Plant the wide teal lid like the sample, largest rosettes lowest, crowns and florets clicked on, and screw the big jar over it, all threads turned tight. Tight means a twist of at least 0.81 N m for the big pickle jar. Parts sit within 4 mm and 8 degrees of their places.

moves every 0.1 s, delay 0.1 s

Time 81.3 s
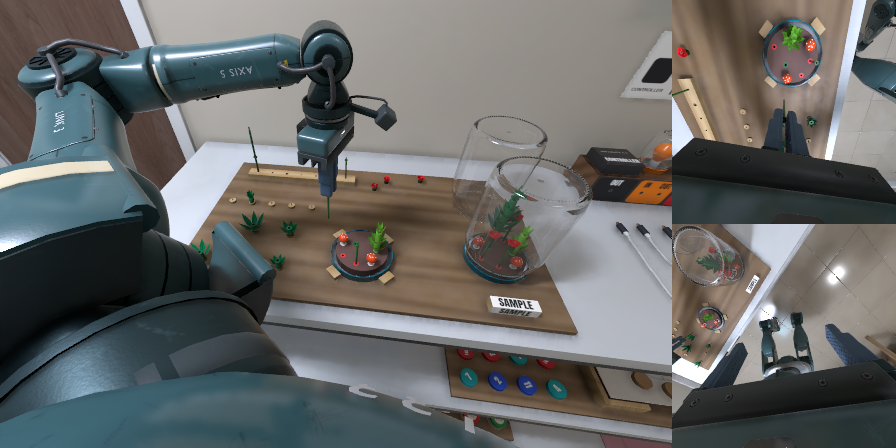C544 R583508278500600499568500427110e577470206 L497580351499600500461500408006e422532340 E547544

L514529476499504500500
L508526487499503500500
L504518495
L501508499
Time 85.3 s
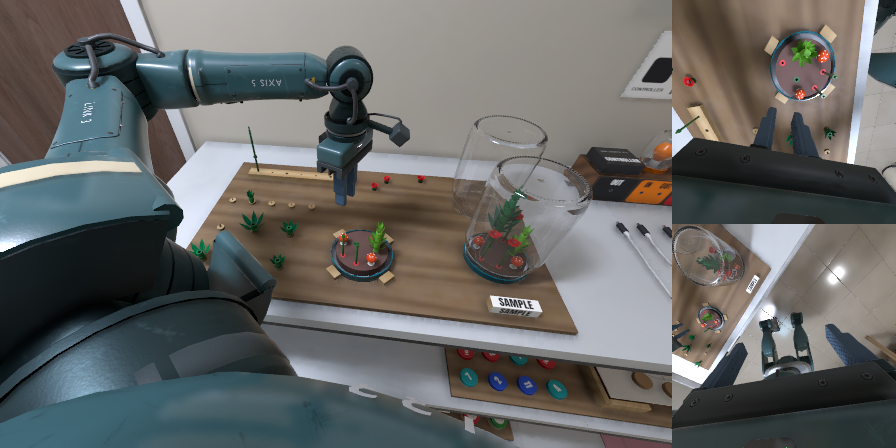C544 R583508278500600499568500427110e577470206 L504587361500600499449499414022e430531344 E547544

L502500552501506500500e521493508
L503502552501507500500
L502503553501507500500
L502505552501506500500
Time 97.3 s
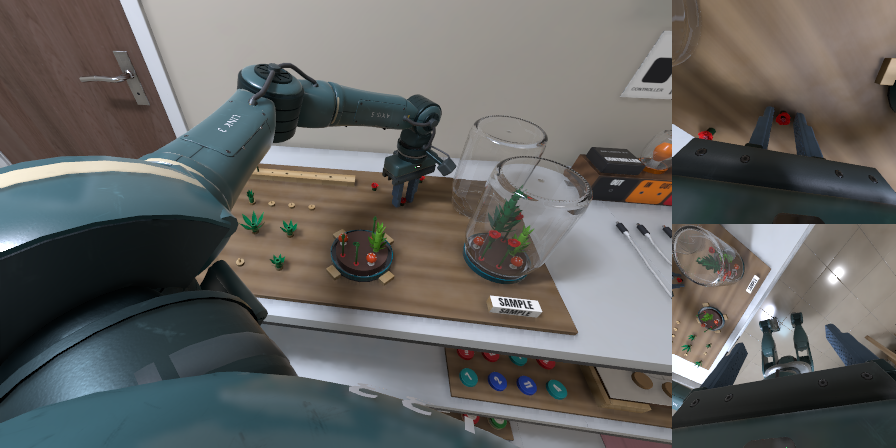C544 R583508278500600499568500427110e577470206 L540614387500600500412500453029e476539351 E547544

L500500500500500500496
hold
L500500500500500500496
L500500500500500500496
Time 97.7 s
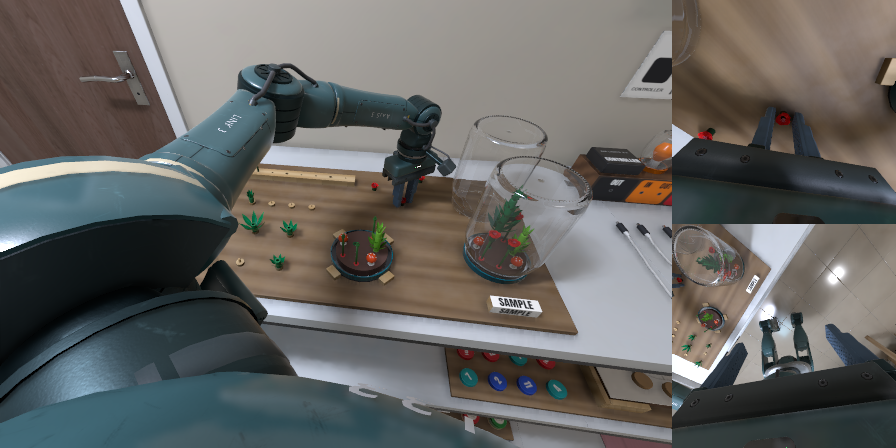C544 R583508278500600499568500427110e577470206 L540614387500600500412500453024e476539351 E547544

hold
L500500500500500500496
hold
L500500500500500500496
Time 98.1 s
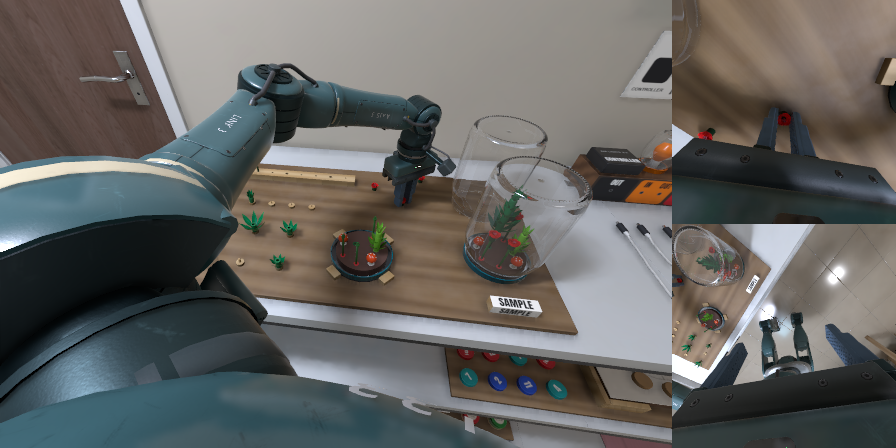C544 R583508278500600499568500427110e577470206 L540614387500600500412500453017e476539351 E547544

hold
L500500500500500500496
L500495500
L500488500
L495479494
L487472484
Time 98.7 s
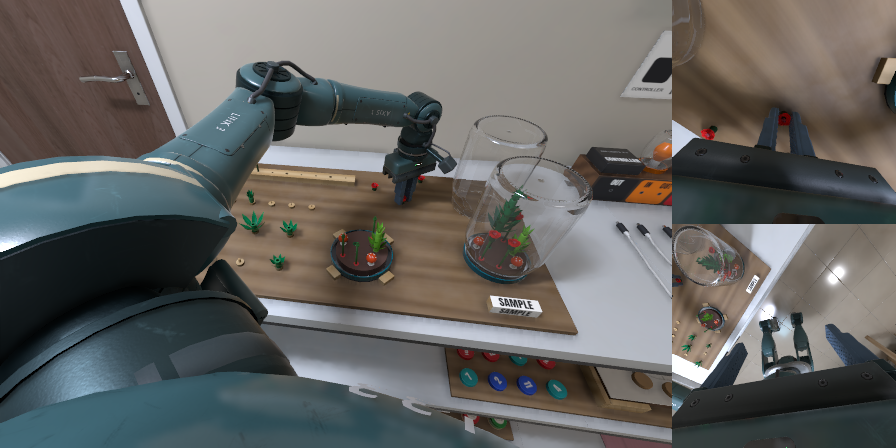C544 R583508278500600499568500427110e577470206 L540612387500600500412500453016e475538351 E547544

L479471475e467481502
L475475470e464484500
L472479467e462489498
L471482466e463492496
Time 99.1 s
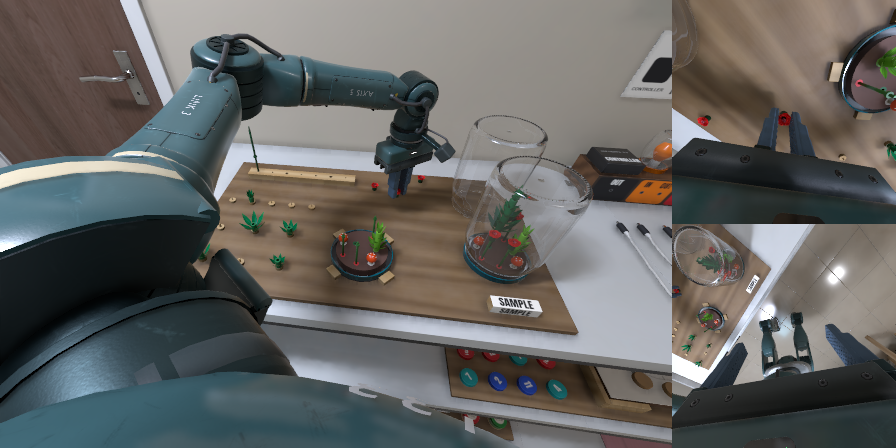C544 R583508278500600499568500427110e577470206 L532600377500600501412501453016e462531352 E547544

L471483465
L471485464
L470487464
L470489464
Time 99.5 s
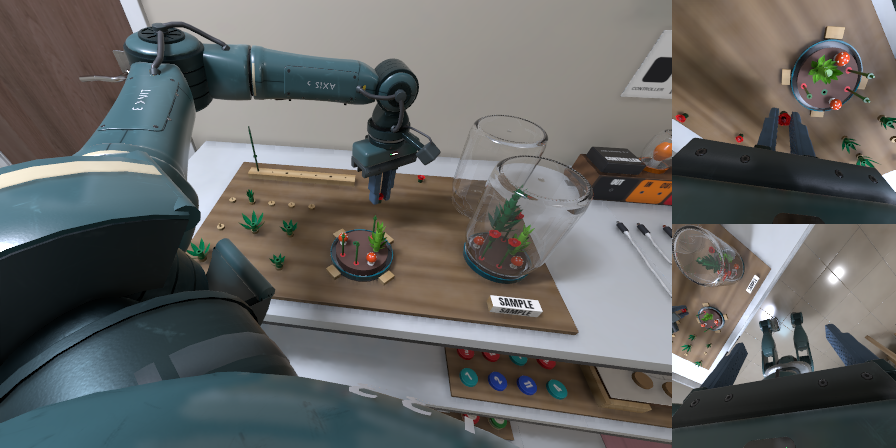C544 R583508278500600499568500427110e577470206 L519592362501600501412501453016e445529349 E547544

L471491465
L472494466
L477499473
L485504482
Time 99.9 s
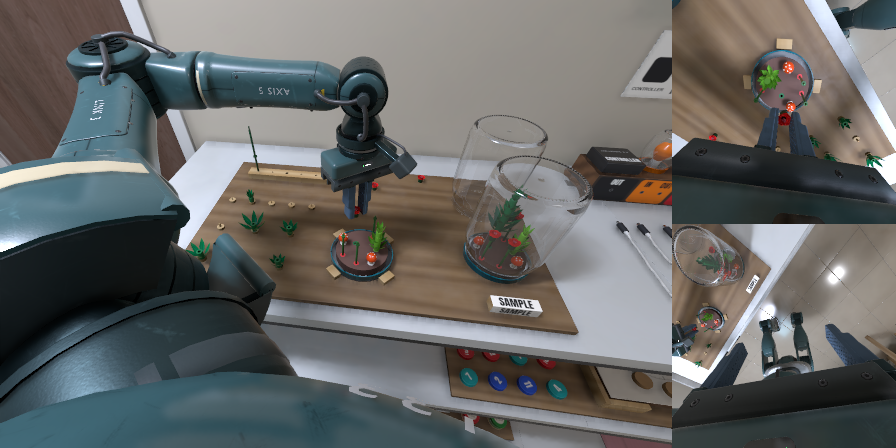C544 R583508278500600499568500427110e577470206 L507588347501600501412501453016e431531345 E547544

L494505492
L498503497
hold
hold
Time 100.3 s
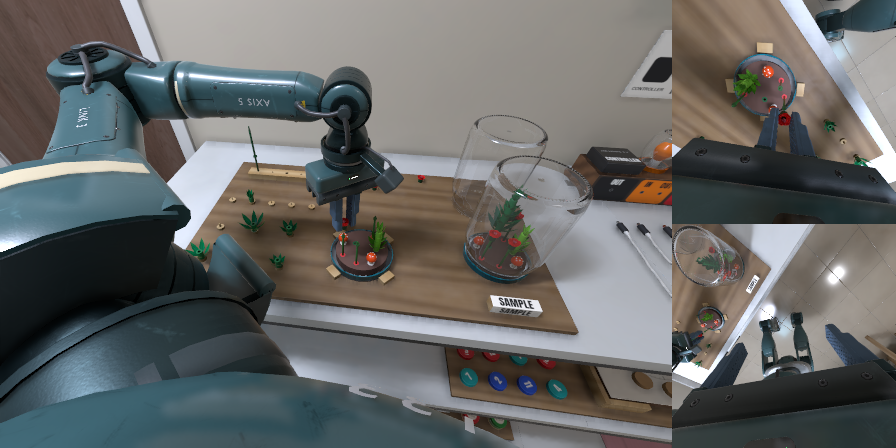C544 R583508278500600499568500427110e577470206 L503589342500600500412500453016e427533343 E547544

hold
L500501500
L500502500
L500503500
L500505500
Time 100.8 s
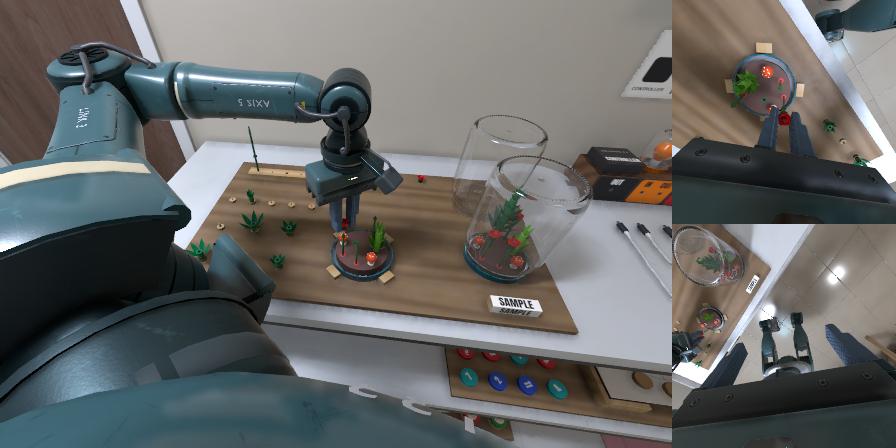C544 R583508278500600499568500427110e577470206 L503589342500600500412500453016e427533343 E547544

L500506500
L500506500
L500506500
L500505500
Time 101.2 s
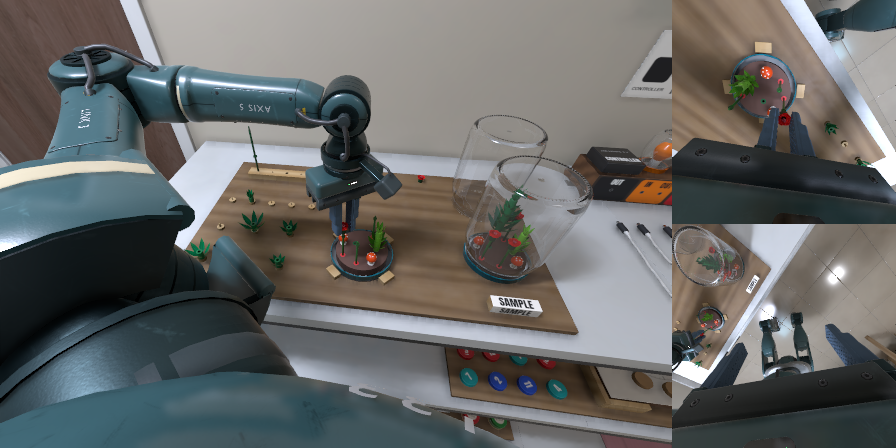C544 R583508278500600499568500427110e577470206 L503592342500600500412500453016e427533343 E547544

L500505500
hold
hold
hold
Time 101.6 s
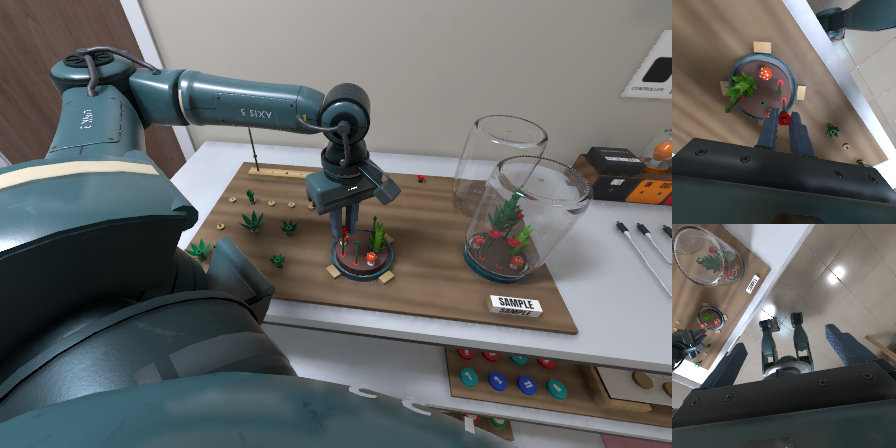C544 R583508278500600499568500427110e577470206 L503594342500600500412500453016e427534343 E547544

L500501500
L500504500
L500506500
L500507500
L500508500
